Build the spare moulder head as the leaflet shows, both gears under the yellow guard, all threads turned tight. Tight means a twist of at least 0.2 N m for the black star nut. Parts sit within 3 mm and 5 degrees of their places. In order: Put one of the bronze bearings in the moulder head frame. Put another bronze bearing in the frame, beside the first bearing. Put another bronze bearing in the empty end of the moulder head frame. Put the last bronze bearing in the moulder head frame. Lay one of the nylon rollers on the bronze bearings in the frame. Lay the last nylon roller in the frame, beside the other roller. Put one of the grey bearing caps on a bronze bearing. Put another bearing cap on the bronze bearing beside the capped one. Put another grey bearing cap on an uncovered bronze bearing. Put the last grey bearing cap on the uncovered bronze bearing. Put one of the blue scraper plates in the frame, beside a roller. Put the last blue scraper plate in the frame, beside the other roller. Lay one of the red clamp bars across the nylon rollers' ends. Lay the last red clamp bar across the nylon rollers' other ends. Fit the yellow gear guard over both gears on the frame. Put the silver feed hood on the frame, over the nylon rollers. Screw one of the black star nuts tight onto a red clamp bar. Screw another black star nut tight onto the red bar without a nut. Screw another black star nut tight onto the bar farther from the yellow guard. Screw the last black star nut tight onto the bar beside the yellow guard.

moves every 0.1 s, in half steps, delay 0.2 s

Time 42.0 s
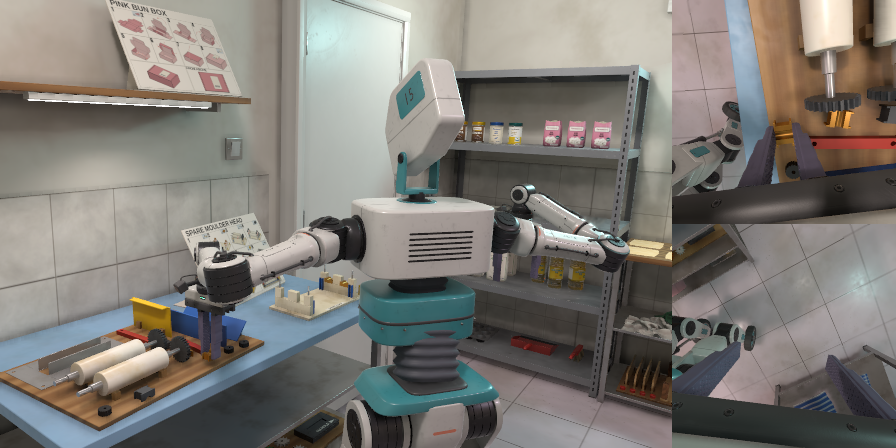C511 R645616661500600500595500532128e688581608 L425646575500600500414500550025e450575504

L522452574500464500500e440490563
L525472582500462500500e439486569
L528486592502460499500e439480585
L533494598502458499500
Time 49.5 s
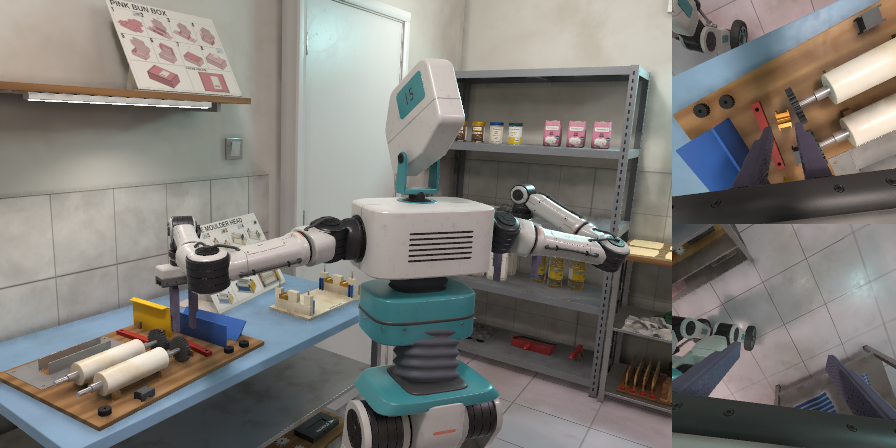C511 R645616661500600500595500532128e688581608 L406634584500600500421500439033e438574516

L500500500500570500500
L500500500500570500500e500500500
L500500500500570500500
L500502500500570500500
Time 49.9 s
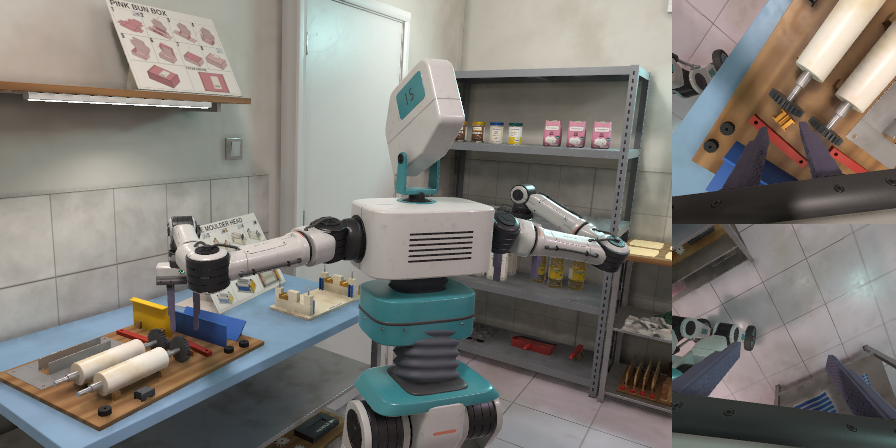C511 R645616661500600500595500532128e688581609 L406634584500600500400500490046e438574516

L501502502500570500500e500502500
L501500502500568500500
L500500500498562501500
L502502499498550501500
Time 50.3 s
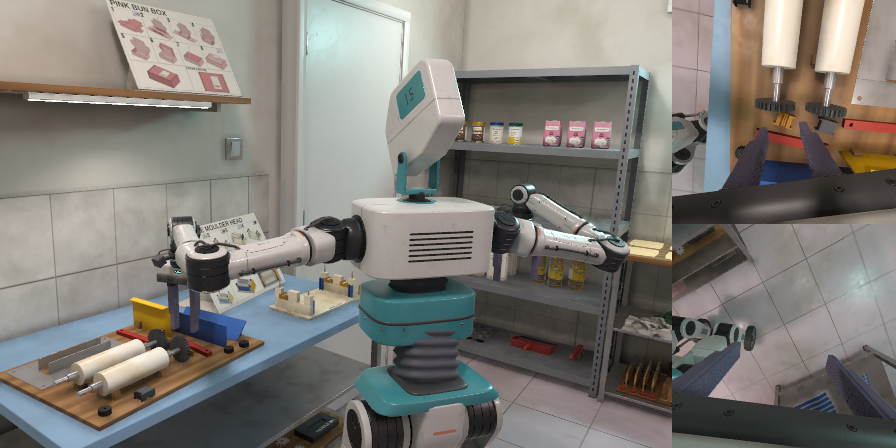C511 R645616661500600500595500532128e688581608 L406635584500600500407500536046e438574516

L500502500500536500500
L500500500502518499500
hold
L500500500500500500500
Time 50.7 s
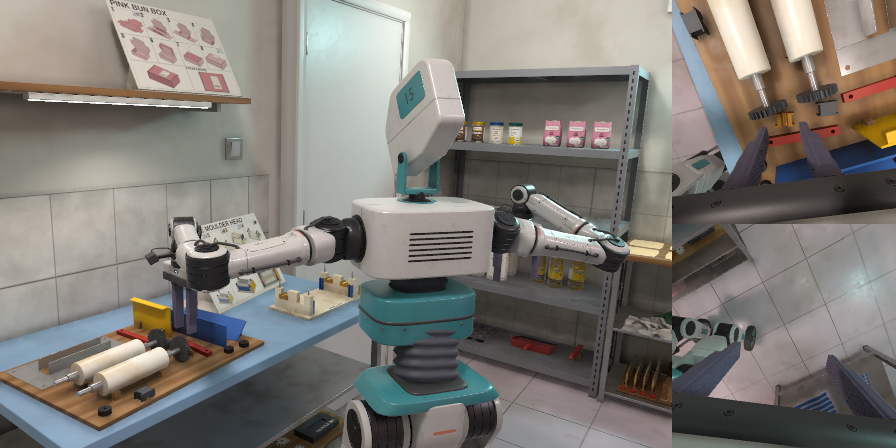C511 R645616661500600500595500532128e688581608 L406635584500600500427500568046e438573516

hold
L500504500
L500522500e502508499
L499544498
L499556498
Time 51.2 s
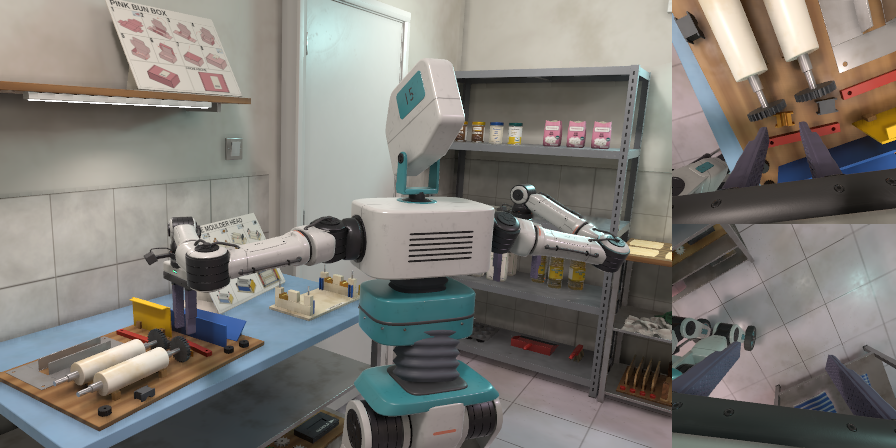C511 R645616661500600500595500532128e688581608 L406635584500600500428500570046e438573516

L499558498
L498550501
L500542500
L500524500
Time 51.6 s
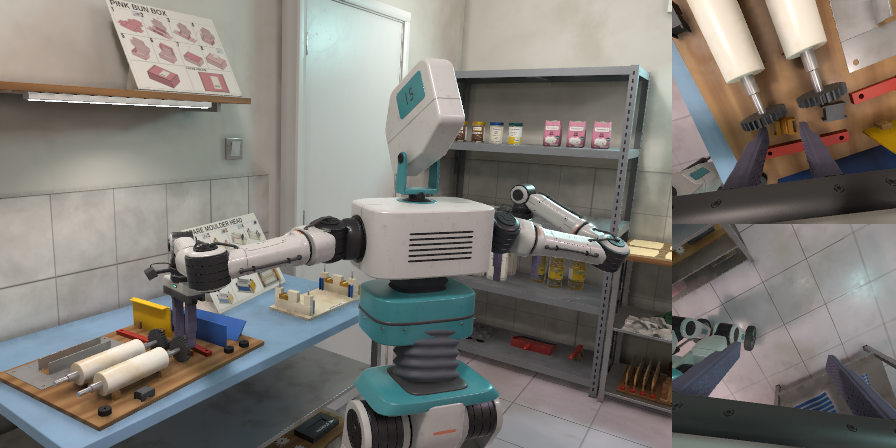C511 R645616661500600500595500532128e688581608 L406646584500600500428500570046e438573516

L500508500
hold
hold
L500500500500500500460
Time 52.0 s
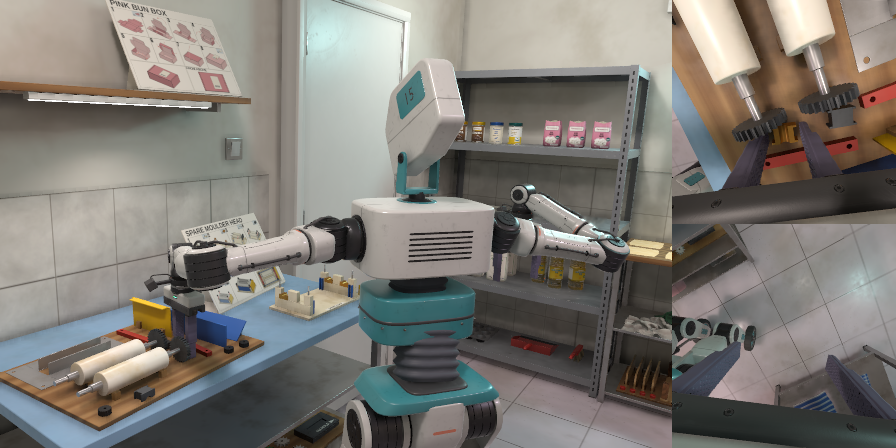C511 R645616661500600500595500532128e688581608 L406652584500600500428500570046e437573517

L500500500500500500460
L500500500500500500460
hold
L500500500500500500460
L500500500500500500490
L500500500500500500490
L500500500500500500490
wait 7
L501474502e503510498
L502448503
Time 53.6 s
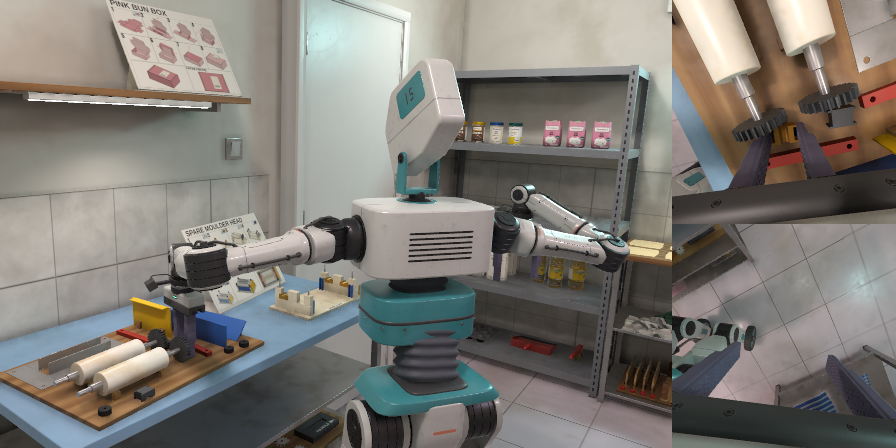C511 R645616661500600500595500532128e688581608 L406652584500600500428500570037e438573517

L508436517
L517436535
L531442560
L542452574
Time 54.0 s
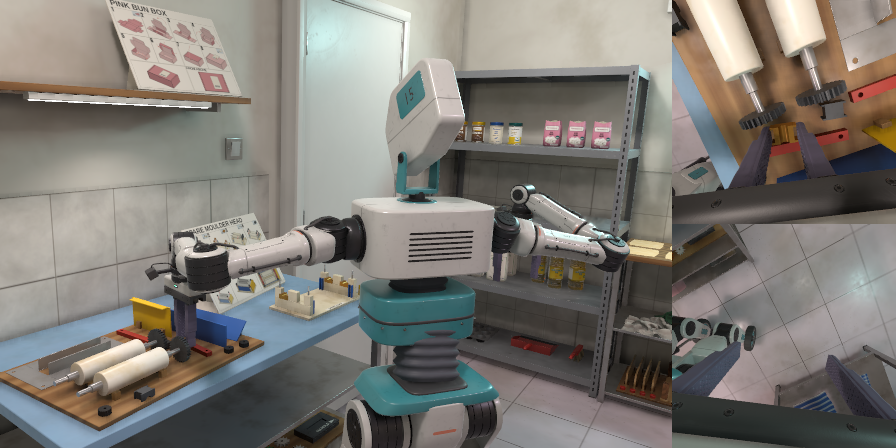C511 R645616661500600500595500532128e688581608 L407643585500600500428500570037e438573517

L548470582
L550488585
L552500591
L555506594
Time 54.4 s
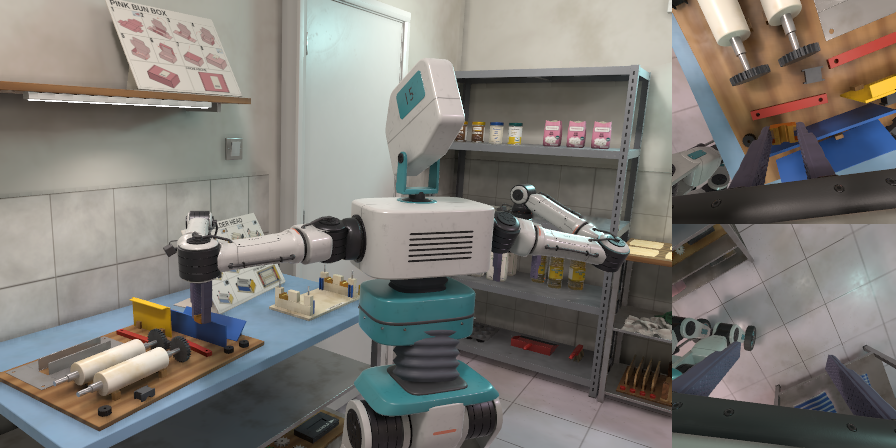C511 R645616661500600500595500532128e688581608 L415633600500600500428500570037e430571527

L556512596
L555514594
L551518587
L546524576e492490582
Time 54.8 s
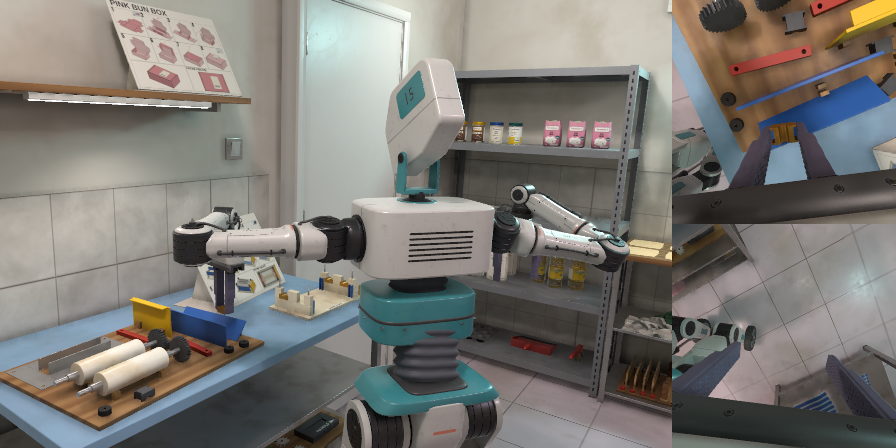C511 R645616661500600500595500532128e688581608 L426634620500600499428500570037e423567546

L531538554e497494558
L519552531
L509560511
L502556503
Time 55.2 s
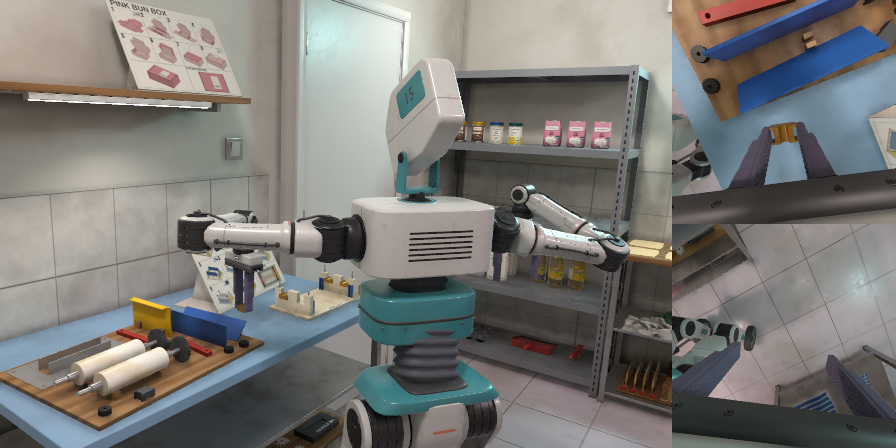C511 R645616661500600500595500532128e688580608 L436640636500600499428500570037e420565564

L500534500
hold
L500500500
hold
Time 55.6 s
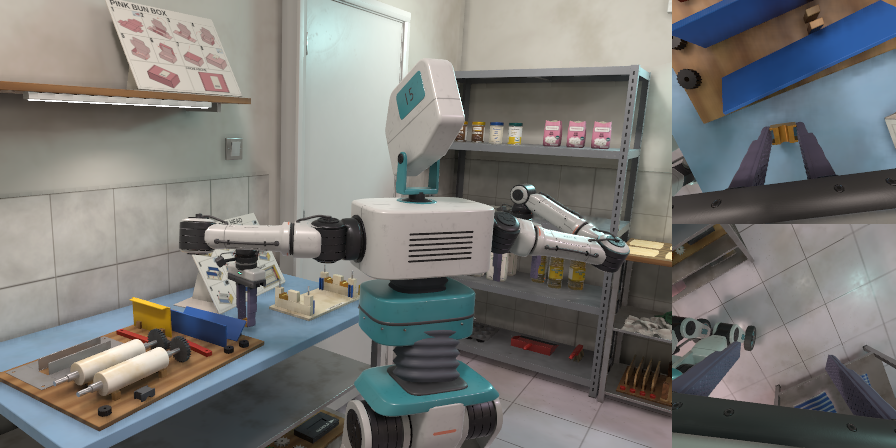C511 R645616661500600500595500532128e688581608 L437651638500600500428500570037e420568566

hold
L500506500
L500514500501500502500
L499516498
L499514498
